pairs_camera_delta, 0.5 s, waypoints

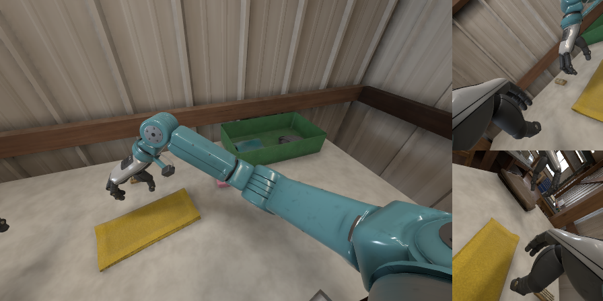R -256 118 500, -6 70 71, -95 18 -26, 63, tips 15 8 124, 21 86 125, 4 86 126. L -432 172 321, -8 47 88, 19 87 -45, 37, tips 15 -21 124, 21 -73 125, 4 -73 125. Base. Head -32 38. Camera 509, 0 -79 -62

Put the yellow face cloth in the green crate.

R: position x=+29 y=+30 z=-9 rotation rx=-7.5 ry=-10.1 rz=-11.9 grip=+1 thumb thumb_x=+0 thumb_y=+0 thumb_z=+0 index index_x=+0 index_y=+0 index_z=+0 middle middle_x=+0 middle_y=+0 middle_z=+0 | L: position x=+0 y=+0 z=+0 grip=+1 thumb thumb_x=+0 thumb_y=+0 thumb_z=+0 index index_x=+0 index_y=+0 index_z=+0 middle middle_x=+0 middle_y=+0 middle_z=+0 | head pan=+0.1 tilt=+0.0
